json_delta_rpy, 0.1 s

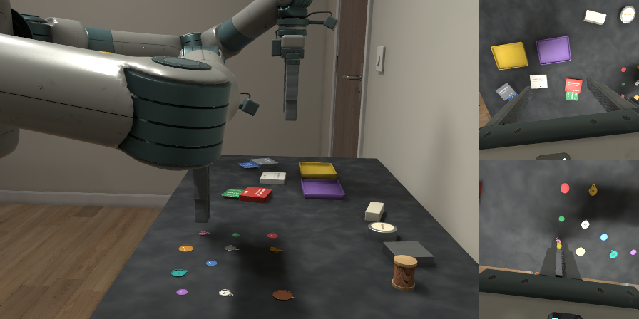R 474 62 841, 0 0 -100, 0 -100 0, 11. L 637 343 993, 0 0 -100, 0 -100 0, 128. Camera 591 -738 1135, -6 97 -23, 100 6 1

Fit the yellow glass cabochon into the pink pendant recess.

{"right": {"position": {"x": 0.0, "y": 0.4, "z": -6.5}, "grip": 0.07}}
